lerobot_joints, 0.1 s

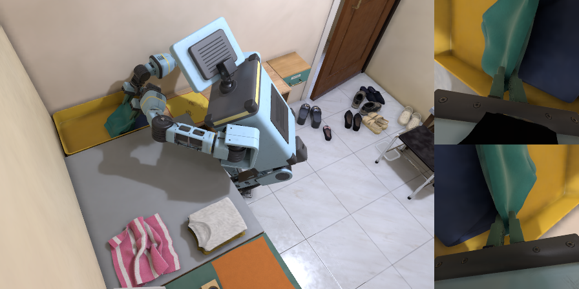R joints 114 32 -80 78 73 -57 -78, 716 -140 362, 48 33 -82, 67 47 58, 10. L joints 128 -5 -103 69 60 -85 21, 648 -34 365, 55 24 -80, -66 -46 -60, 10. Torso joints 274. Base. Camera 108 1120 1754, 4 -60 -80, -99 -11 4
{"right_j1.pos": 113.8, "right_j2.pos": 32.1, "right_j3.pos": -79.8, "right_j4.pos": 78.0, "right_j5.pos": 72.6, "right_j6.pos": -57.2, "right_j7.pos": -77.9, "right_grip.pos": 9, "left_j1.pos": 127.7, "left_j2.pos": -4.7, "left_j3.pos": -103.0, "left_j4.pos": 69.2, "left_j5.pos": 60.0, "left_j6.pos": -84.6, "left_j7.pos": 21.2, "left_grip.pos": 9, "t1.pos": 274.2, "forward.pos": 0.0, "left.pos": 0.0, "turn_left.pos": 0.0}

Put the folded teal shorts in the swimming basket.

{"right_j1.pos": 114.6, "right_j2.pos": 33.8, "right_j3.pos": -81.6, "right_j4.pos": 80.1, "right_j5.pos": 73.6, "right_j6.pos": -57.2, "right_j7.pos": -77.0, "right_grip.pos": 5, "left_j1.pos": 127.4, "left_j2.pos": -5.1, "left_j3.pos": -102.5, "left_j4.pos": 69.8, "left_j5.pos": 60.5, "left_j6.pos": -85.2, "left_j7.pos": 22.0, "left_grip.pos": 5, "t1.pos": 273.4, "forward.pos": 0.1, "left.pos": 0.0, "turn_left.pos": 0.0}
